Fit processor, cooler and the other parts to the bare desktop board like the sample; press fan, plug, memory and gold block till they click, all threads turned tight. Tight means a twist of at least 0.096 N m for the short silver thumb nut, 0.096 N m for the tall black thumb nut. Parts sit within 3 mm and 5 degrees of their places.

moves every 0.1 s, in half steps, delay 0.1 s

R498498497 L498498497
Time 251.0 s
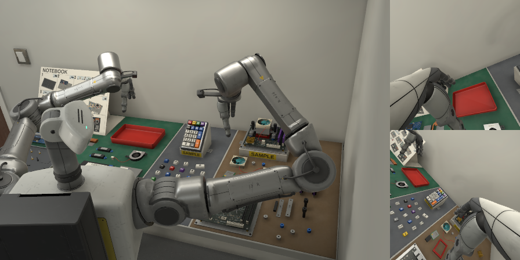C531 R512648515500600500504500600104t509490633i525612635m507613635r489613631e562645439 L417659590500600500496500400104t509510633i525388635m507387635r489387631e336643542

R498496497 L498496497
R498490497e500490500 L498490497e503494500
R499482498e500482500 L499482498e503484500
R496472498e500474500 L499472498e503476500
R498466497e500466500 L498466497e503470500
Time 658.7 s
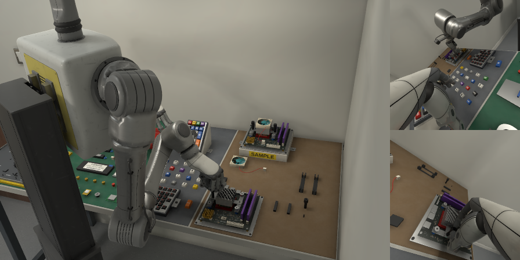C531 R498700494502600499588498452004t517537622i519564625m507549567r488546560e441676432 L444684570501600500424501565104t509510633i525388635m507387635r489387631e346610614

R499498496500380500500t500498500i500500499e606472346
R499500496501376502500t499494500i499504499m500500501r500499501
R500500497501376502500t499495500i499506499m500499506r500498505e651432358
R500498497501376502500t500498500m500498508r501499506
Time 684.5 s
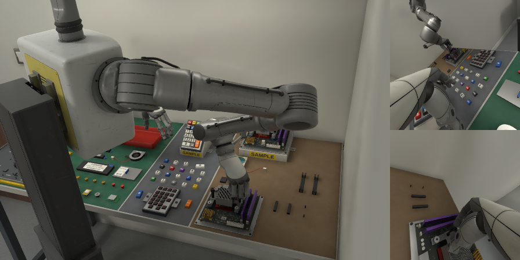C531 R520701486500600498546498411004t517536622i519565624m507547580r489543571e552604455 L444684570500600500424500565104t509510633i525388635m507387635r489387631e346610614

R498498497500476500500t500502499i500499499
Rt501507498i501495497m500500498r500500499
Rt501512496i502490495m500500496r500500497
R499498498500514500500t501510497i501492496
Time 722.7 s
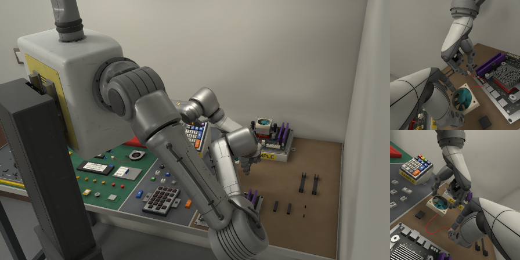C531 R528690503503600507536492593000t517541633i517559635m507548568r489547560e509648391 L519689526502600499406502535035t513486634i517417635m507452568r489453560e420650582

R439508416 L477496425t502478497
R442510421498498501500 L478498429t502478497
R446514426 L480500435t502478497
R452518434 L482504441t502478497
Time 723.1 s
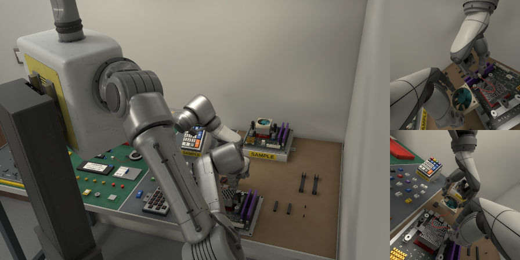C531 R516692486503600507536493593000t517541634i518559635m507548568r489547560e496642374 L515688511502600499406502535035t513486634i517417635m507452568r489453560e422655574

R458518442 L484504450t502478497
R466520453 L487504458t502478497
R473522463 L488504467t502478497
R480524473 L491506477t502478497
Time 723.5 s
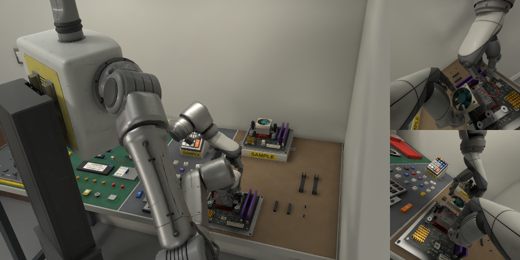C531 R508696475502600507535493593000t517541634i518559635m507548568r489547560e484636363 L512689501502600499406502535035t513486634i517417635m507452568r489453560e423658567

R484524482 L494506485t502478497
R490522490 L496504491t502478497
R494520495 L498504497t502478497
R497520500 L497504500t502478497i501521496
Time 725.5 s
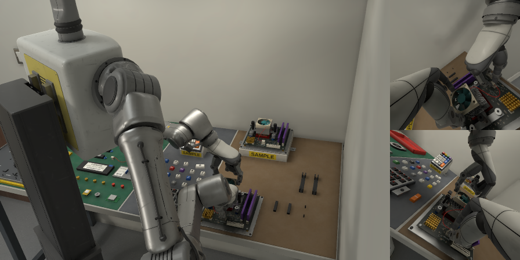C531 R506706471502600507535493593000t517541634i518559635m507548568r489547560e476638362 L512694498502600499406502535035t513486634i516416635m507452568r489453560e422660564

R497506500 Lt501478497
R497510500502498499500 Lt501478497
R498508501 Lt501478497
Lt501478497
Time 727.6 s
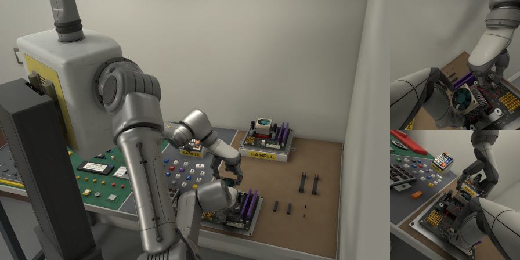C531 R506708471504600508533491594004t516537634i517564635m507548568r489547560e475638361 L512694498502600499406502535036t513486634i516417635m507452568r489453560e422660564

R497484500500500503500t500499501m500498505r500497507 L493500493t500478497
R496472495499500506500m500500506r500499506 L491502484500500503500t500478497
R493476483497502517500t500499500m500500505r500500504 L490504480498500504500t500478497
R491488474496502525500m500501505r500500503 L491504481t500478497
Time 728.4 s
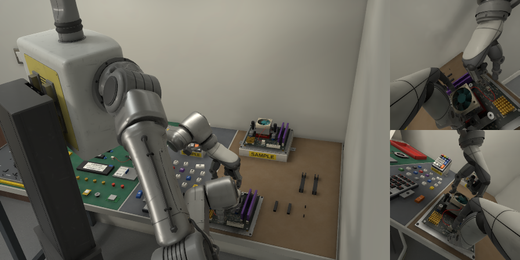C531 R505704466490599506535497593005t516535634i517566636m507547579r489543571e484629358 L510695493500600498406501535035t513486634i517416635m507452568r489453560e422661561

Lt500478497
Lt500478497
Lt500478496
R497502500 Lt500478496
R496506501 Lt500478497
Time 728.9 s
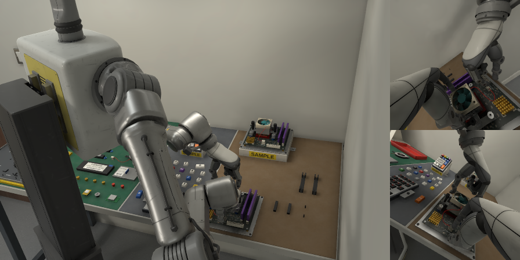C531 R505704467490599506535498594005t516535634i517566636m507547580r489543571e484629358 L510695493500600498406501535035t513486634i517416635m507452568r489453560e422661561

R496510501 Lt500478497
R494512499 Lt500478497
R496516498i499501500 Lt500478497
R495522496500500500500 Lt500478497
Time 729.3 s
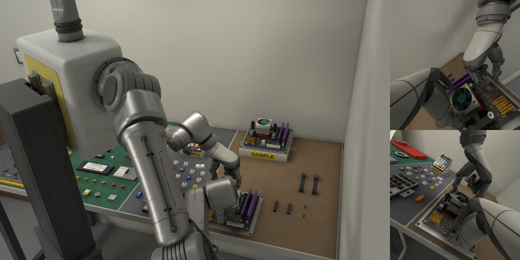C531 R505705467490599507535497594005t516535634i517565635m507547580r489543571e483630358 L510695493500600498406501535035t513486634i517416635m507452568r489453560e422661561

R496526495i499503501 Lt500478497
R495528494 Lt500478497
R495528494i499506502 Lt500478496
R495528494 Lt500478496
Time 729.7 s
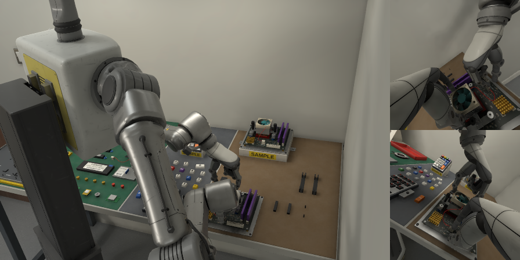C531 R505706467491599509535495594003t516535634i517562634m507547580r489543571e482630359 L510695494500600498406501535035t513486634i517416635m507452568r489453560e422661561

R496528495i498508503 Lt501478497
R495528496i498510503 Lt501478497
R495528496i498511504 Lt501478497
R495526496i498513504 Lt501478497
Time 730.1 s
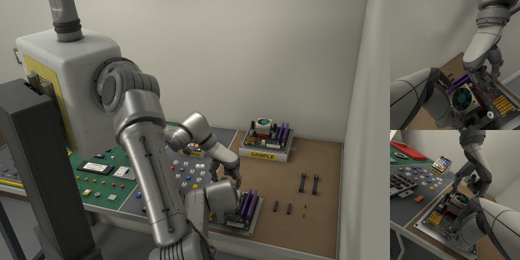C531 R505706468491599509535494594002t516535634i518560633m507547580r489543571e483631359 L510695493500600498406501535035t513486634i517416635m507452568r489453560e422661561

R494518495i497515505 Lt501478497
R494510492i497517505 Lt501478497
R494502492i497518504 Lt501478497
R495496494i497517503 Lt501478497
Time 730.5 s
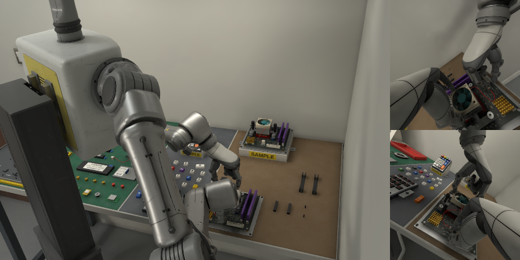C531 R505705467490599508535496594004t516535634i517563635m507547580r489543571e483630358 L510695493500600498406501535035t513486634i517416635m507452568r489453560e422661561

R496492498i498515502 Lt501478497
R497490500i499506501 Lt501478497
R496490501i501492498 Lt501478497
R496492501i502489498 Lt501478497
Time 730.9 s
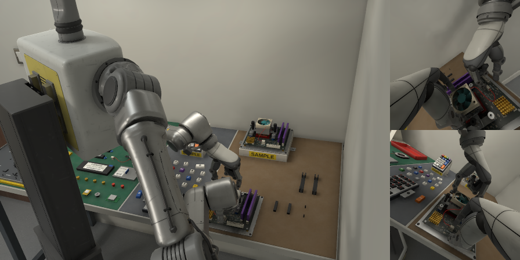C531 R505705467490599507535497594011t516535634i515578638m507547580r489543571e483629358 L510695494500600498406501535035t513486634i517416635m507452568r489453560e422661561

Ri501491498 Lt501478497
Lt501478497
Lt501478497
Lt501478497
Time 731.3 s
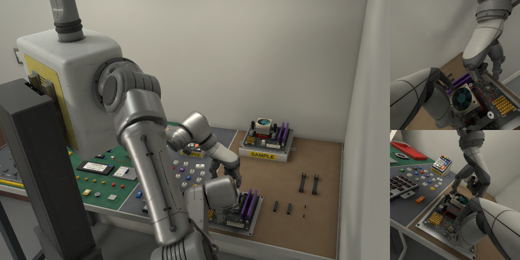C531 R504704467490599507535497594006t516535634i517567636m507547580r489543571e483629358 L510695493500600498406501535035t513486634i517416635m507452568r489453560e422661561

R497498500 Lt501478497
Lt501478497
R497494500t500497500i500502500 Lt501478497
R498476494499500498500t499494500i500506500 L497502500499498498500t501478497
R498456484498500497500t499492500i500508500 L498504501499496498500t501478497
R499442464494500492500 L497510502t501478497
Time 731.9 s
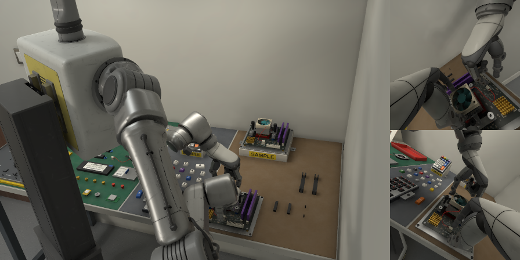C531 R505701466491599506535497594012t515531634i517570635m507547580r489543571e484628357 L510695493500600497406501534035t513486634i517416635m507452568r489453560e422661561

R500440448491500487500e500422463 L496514501t502478497e498500501
R501448447491500487500e522408469 L497512500t502478497
R499460458493500490500e551398482 Lt502478497
R499478478495500494500e548430495 L497500500t502478497
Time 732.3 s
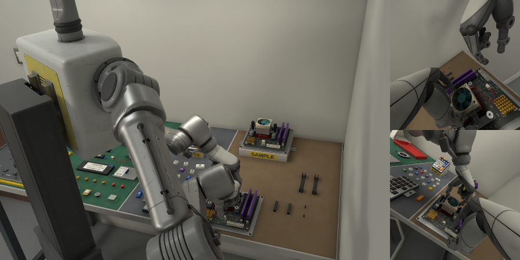C531 R505689456498600501535499594018t515527634i517575636m507547580r489543571e485613351 L510697494501600498406501534035t513486634i517416635m507452568r489453560e421662561

Re524470500 L497500500t502478497
Lt502478497
Lt502478496i501521496
Lt502478497
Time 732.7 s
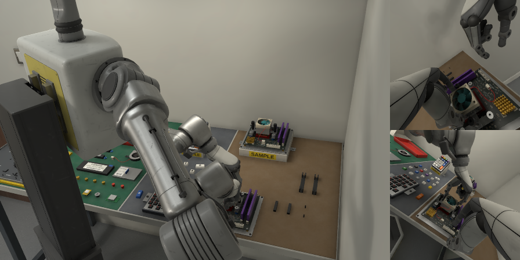C531 R506688454500600500535500594018t515527634i517575636m507547580r489543571e491605350 L510698494501600497406501534035t513486634i517416635m507452568r489453560e421662561

Lt502478497
Lt502478497
Lt502478496
Lt502478496
Lt502478496
Lt502478497
Lt502478497
Lt501478497
Lt501478497
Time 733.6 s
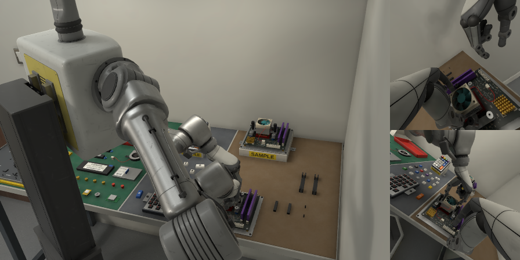C531 R506688454500600500535500594018t515527634i517575636m507547580r489543571e491605350 L510698493501600497406501534035t513486634i516416635m507452568r489453560e421662561

Lt501489499i501511499
Lt500499500i500500501
Lt500501500i500499500
hold
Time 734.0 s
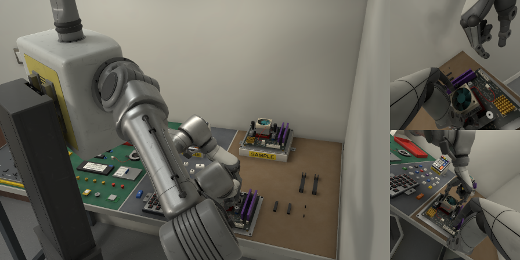C531 R506688454500600500535500594018t515527634i517575636m507547580r489543571e491605350 L510698493501600497406501534037t512487634i516415636m507452568r489453560e421662561

Lt500501500i500500499
Li500499500
Lt499504500i500495500m500500501
Lt499504500i500493500m500501506r500502505
Li500495500r500503507
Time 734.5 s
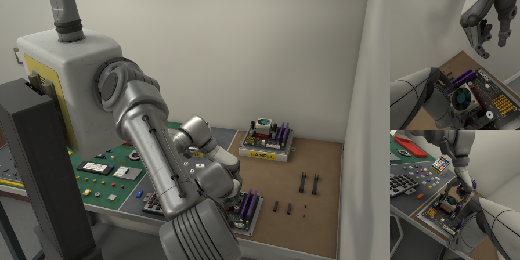C531 R506688454500600500535500594018t515527634i517575636m507547580r489543571e491605350 L510698493500600497406501534041t512489634i516412635m507452568r489453560e421662561

Lt500499500i500498500m500500507r500503507
L498490501t500499500m500500506r500501506
L498472501502498499500t500499500m500500505
L496468498502482499500
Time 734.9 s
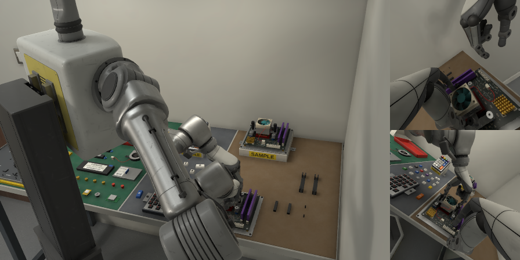C531 R506688454500600500535500594018t515527634i517575636m507547580r489543571e491605350 L510697494501600497406501534045t512491634i516408635m507453577r489457569e421662561

L494480492502452499500r500500501
L491494487502426499500m500500501
L490498483503412498500e501524406
L491498484503416498500e531498440
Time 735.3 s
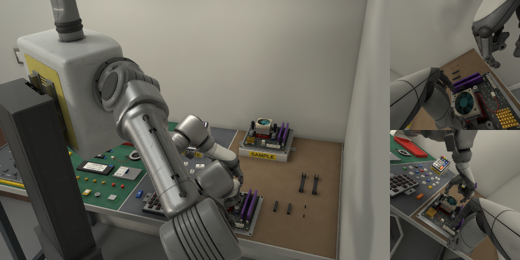C531 R506688455500600500535500594018t515527634i517575636m507547580r489543571e491605350 L510693493501600498400502505044t512491634i516408635m507453580r489457571e419666550

L496498491504434499500e548482470
R498500504 L496500498504458499500e539484482
L497500500503480500500
hold
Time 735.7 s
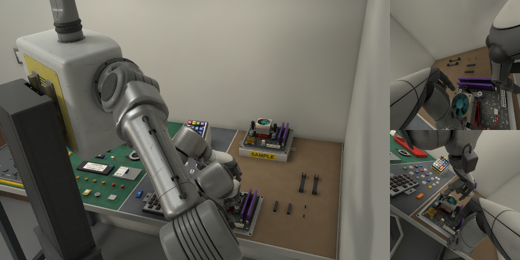C531 R506688454500600500535500594018t515527634i517575636m507547580r489543571e491605350 L509693490503600501409503460044t512491634i516408635m507453580r489457571e425665542

hold
L494498499
Lt500498500i500503500
Lt500497500i500505500
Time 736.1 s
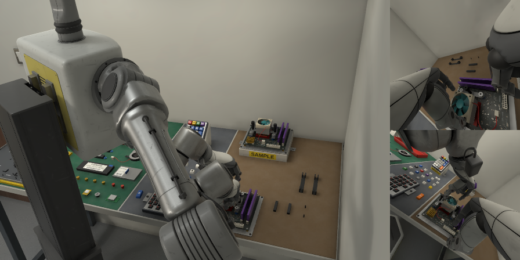C531 R505688454500600500535500594018t515527634i517575636m507547580r489543571e491605350 L509693490502600501410503457044t512491634i516408635m507453580r489457571e425665541

Lt500497500i500505500
Lt500497500i500505500
Lt500497500
hold
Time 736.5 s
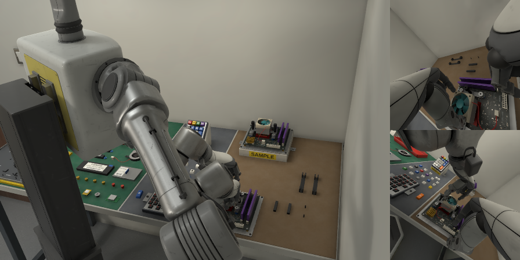C531 R505688454500600500535500594018t515527634i517575636m507547580r489543571e491605350 L509693490502600501410503457038t512488634i516413635m507453580r489457571e425665541

Lt500498500
Lt500498500
Lt500498500
Lt499500500i501503500
Lt500493499i501510499m500500498r500500498
Lt500499500i500499500m500501500r500500501
L498500501i499496500m500500501r500500501e506496505
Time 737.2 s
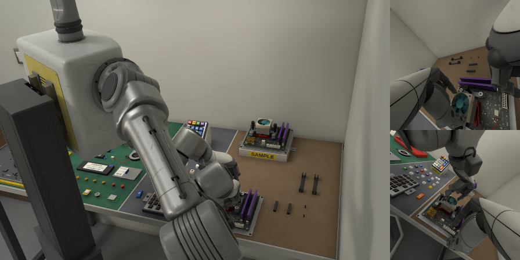C531 R505688454500600500535500594018t515527634i517575636m507547580r489543571e491605350 L509693490502600501410503457031t513483634i517419635m507453580r489457571e425665541

L498502501m500500501r500500501e511492512
L498508501e513490515
L497512500e511490515
L497518500e509492513
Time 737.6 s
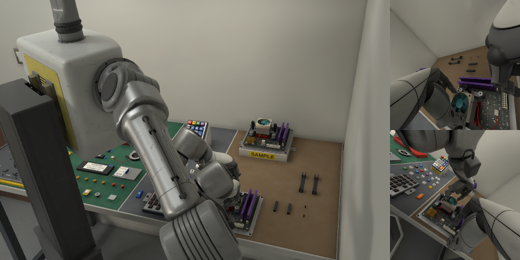C531 R505688454500600500535500594018t515527634i517575636m507547580r489543571e491605350 L509694490502600502410503457033t513484634i516416635m507453580r489457572e427664543

L497526500t500499500e508494514
L498528501e505496511
Li501500501
L498522501t499504501i500496500
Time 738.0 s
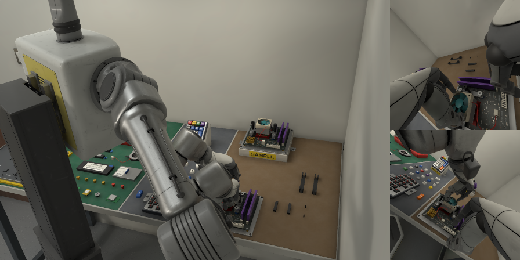C531 R505688455500600500535500594018t515527634i517575636m507547580r489543571e491605350 L509695490502600501409502458032t513483633i516415635m507453580r489457571e429661546

L498514501t499506501i501494500e504496509
L498506501t499507501i501493500e512490516
L498498501t499508501e515488517
L494492499t499507501i499500500e514488512
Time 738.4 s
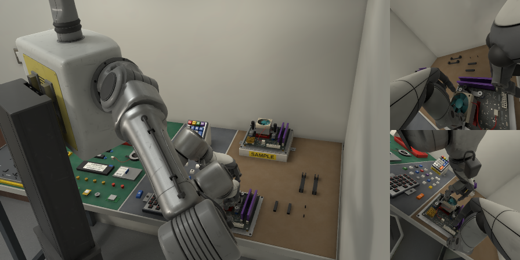C531 R505688454500600500535500594018t515527634i517575636m507547580r489543571e491605350 L509694490501600501409501458036t513484634i517410635m507453580r489457571e431660548

L493490500t499507500i500502500e514486512
L494488499e517484513
L496490501t500498500i500501500e518484511
Le517484510
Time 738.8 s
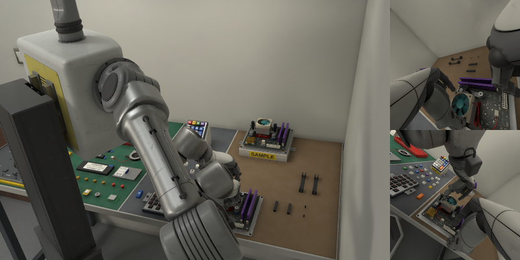C531 R505688454500600500535500594018t515527634i517575636m507547580r489543571e491605350 L509693490502600501410503457043t512491634i516411635m507453580r489457571e434658551

Lt501497500e515484511
hold
hold
hold
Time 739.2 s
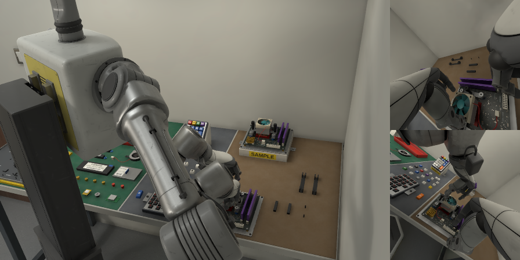C531 R506688454500600500535500594018t515527634i517575636m507547580r489543571e491605350 L509693490502600501410503457040t512488634i516411635m507453580r489457571e437655553

L493478507t500503500i500497500e517482517
L487462519t499506500i500493500e524470537
L471458546t499506500e504474556
L455464567e477488566
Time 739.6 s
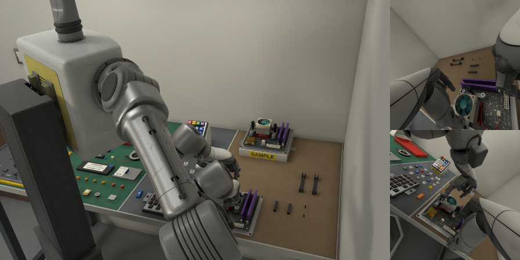C531 R505688454500600500535500594018t515527634i517575636m507547580r489543571e491605350 L508689492503600501410503457044t512491634i516407635m507453580r489457571e439652556

L447466580498500501500e461494575
L444466583498500504500e455494575
L447466580e455490570
L451470575e455488565
